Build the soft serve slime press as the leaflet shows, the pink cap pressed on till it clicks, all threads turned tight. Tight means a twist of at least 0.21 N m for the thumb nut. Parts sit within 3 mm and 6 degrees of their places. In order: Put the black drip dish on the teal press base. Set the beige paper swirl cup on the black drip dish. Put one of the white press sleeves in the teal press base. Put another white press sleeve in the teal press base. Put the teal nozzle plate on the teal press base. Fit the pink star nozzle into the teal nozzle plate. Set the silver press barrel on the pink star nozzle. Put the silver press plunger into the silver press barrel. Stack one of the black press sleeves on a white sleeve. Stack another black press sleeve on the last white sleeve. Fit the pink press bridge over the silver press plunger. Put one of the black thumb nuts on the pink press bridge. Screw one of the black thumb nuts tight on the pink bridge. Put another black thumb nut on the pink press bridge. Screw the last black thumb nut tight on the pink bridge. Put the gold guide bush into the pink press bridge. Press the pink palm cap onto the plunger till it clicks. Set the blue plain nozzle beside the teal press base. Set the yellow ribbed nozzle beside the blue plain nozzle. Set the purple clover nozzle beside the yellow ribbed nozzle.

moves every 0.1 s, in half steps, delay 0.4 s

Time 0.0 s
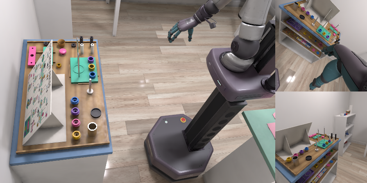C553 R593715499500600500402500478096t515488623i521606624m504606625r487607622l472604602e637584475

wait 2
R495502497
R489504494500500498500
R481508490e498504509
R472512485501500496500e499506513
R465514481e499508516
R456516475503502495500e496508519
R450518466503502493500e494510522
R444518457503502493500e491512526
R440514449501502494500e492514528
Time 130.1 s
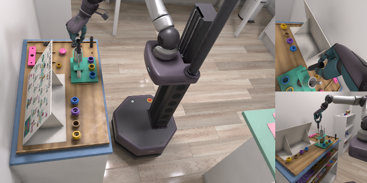C553 R460710463500600500431500428006t516531624i517559626m506545563r490543556l478542551e532665553

R500508500
R500508500
R502508500
R502508500
R504508499
R504510499
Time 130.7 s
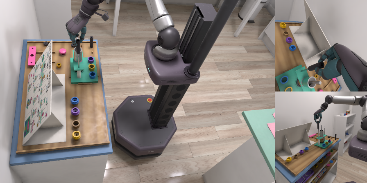C553 R459711463499600501431500428006t516531624i517559626m506545563r490543556l478542551e533664553

R502512500
R502512500
R502512500
R504512499
R504512499
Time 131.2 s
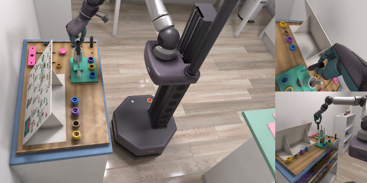C553 R459713463499600501431500428006t516531624i517559626m506545563r490543556l478542551e532665553

R502508501
hold
hold
R502498500
hold
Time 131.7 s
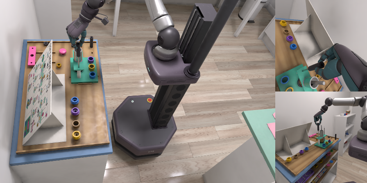C553 R459716463499600501431500428006t516531624i517559626m506545563r490543556l478542551e532665553

R502500500t502516495i501486495
R502510500500500498500t502515495i501487495
R502524500497500497500t502514496i501488496e491522506
R500542502489500490500
R499554504481500482500t502513496
R498564507478500476500
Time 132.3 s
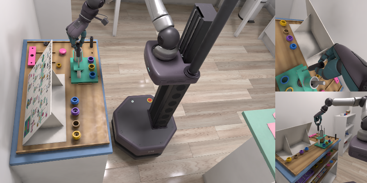C553 R459717463499600501431500428006t516531624i516559626m506545562r490543556l478542551e532666553

R497568505476500475500i502488496
R500564502483500481500t501512497e485570514
R500556502
R502542500498500499500
R502532500
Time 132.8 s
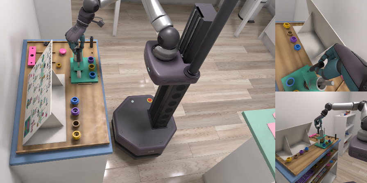C553 R459728463511599490431500428006t517531624i516560626m506545562r490543556l478542551e529675556

R502518500
hold
hold
hold
Rt500507498i501493498
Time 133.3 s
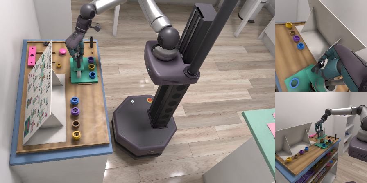C553 R459738463517597484431500428006t517531625i516560626m506545562r490543556l478542551e527686558

Rt500501500i500499500
Rt500498500i500502500
Rt500496500i499504500
Rt500491499i500511499m500500502r500499502l500499501
Rt499489499i500512499m500499505r500498504l500498503
Rt499494500i500509500m500499504r500497505l501498506
Rt499499500i500503500m500498508r500499506l500499504
Rm500500506
Rm500500506r500500504l500500502
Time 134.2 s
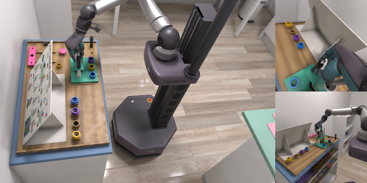C553 R459739464516597484431500428013t517526625i515564626m506545563r490543556l478542551e527686558

R502488500
R502468500r500500502
R502440500l500500502e503476495
R504412499500502500500r500500501e507464494
R505398511502506501500e518454496
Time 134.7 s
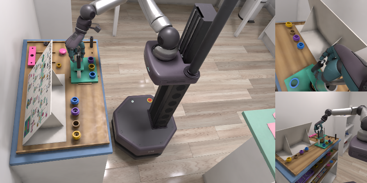C553 R459739464516597484431500428022t516521624i515573625m506543572r490541564l478540556e527686558

R508400535504516501500l501499501e540442503
R513418563507524502500e565444515
R518450590509530504500e584458525
R522482608509530504500
R522506616509532502500
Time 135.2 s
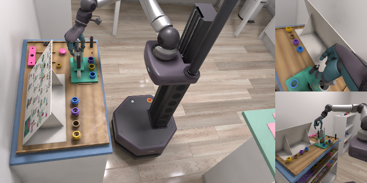C553 R459725464516598484430500429022t516521624i515573625m506543574r490540566l478540559e529680558

R520522617509532502500e595494529
R519534615509530504500e590500524
R520542610509530504500e585504521
R519550606509530504500e579502514
R519556604509530504500e574502509
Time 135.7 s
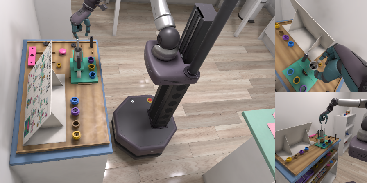C553 R462715484510599487416502445022t516521624i515573625m506543574r490540566l479539560e547671563

R518562601509530504500e567502507
R518570594509532504500e558502503
R517578588509532504500
R514586577509530504500
R511588561509528504500e516498500
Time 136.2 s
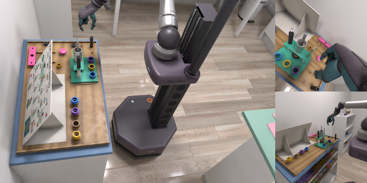C553 R465725509505600492406502467022t516521624i515573625m506543574r490540566l479539560e566672567

R508584541507524502500e500502502
R505570521505516503500e491510504
R504550507
hold
R501508498
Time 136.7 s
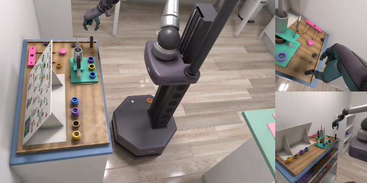C553 R468743528501600498400501490022t516521624i515573625m506543574r490540566l479539560e575672567

hold
hold
hold
R500512498500502500500
R500526498
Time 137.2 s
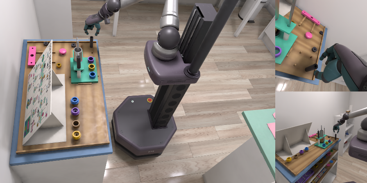C553 R469753531500600500400500497022t516521624i515573625m506543574r490540566l479539560e574674568

R500540498
R500542498
R501540498
R501532498e494524508
R502520500e495522505
hold
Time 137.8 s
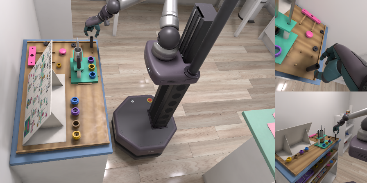C553 R469757531500600500400500498022t516521624i515573625m506543574r490540566l479539560e572675569

hold
hold
Rt500504500i500496500
hold
Rt499504500i499496500
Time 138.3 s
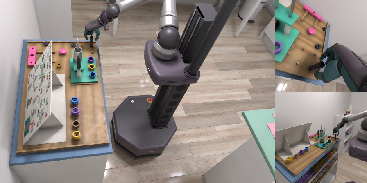C553 R469764531500600500400500498022t516521624i515573625m506543574r490540566l479539560e571680570

Rt499503500i499496500
Rt500503500i500496500
Rt500503500i500495500
Rt500503500i500495500
Rt500503500i500495500
Rt500504500i501495500
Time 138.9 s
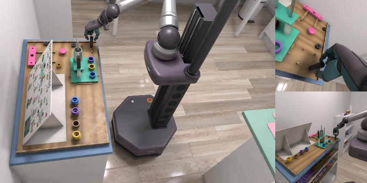C553 R469764531500600500400500498015t515526624i515568625m506543574r490540566l479539560e571680570

Rt500499500i501495500m500500501
Rt500501499i500497499
R501500498t501508498i501492497m500500499r500500498l500500498
Rt502515496i502488495m500500497r500500497
Rt501517495i502487495l501500497
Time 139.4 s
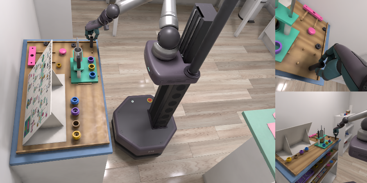C553 R469764531500600500400500498008t515529624i515562626m506543574r490540566l479539560e571680570

R500496498m500500497r500500497l501501497
R500482498t502515496m500500497r500500497
R500462498m500500497r500500497l500500498
R501434498m500500497r500500497l500500498
R501410496e520448481
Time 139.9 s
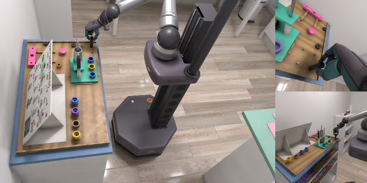C553 R469764531500600500400500498006t515531624i516559625m506543572r490540564l479539558e571680570

R499390488m500500497r500501497l500501498e522446478
R495382479e515446476
R490380465m500500497l500501498e502446475
R483384453m500500497r499501498e488448474
R479390439e475448471
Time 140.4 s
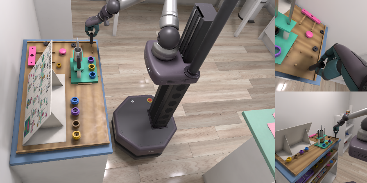C553 R468754531500600500400500498005t515531624i516559625m506544568r490540559l479540554e573673568

R475396430e464448470
R471402421m500501499r500502499l500501499e455450468
R469410413e446452464
R467420405e439452459
R464432400e434452454
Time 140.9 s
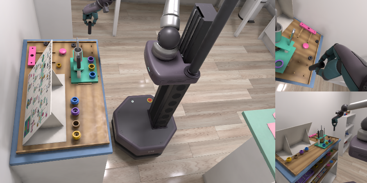C553 R466728523500600500400500498006t515531624i516559625m507544564r490542556l478541552e573661562

R464454400e431458453
R468478409e434468454
R479506437e452482470
R491524469e472496486
R498524492e487502497
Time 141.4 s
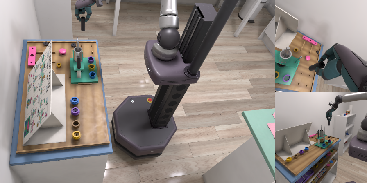C553 R458709504500600500400500498006t515531624i516559625m507545563r490543556l478542551e561650554

hold
hold
hold
hold
R502502501
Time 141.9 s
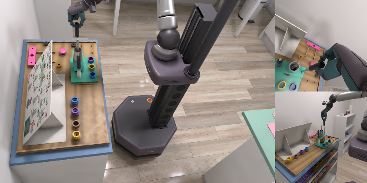C553 R453709491500600500400500498006t515531624i516559625m507545563r490543556l478542551e551646548

R502506501
R502510501500500498500
R502508500
R502508500
R502506500t503515496i502487496
R502508500
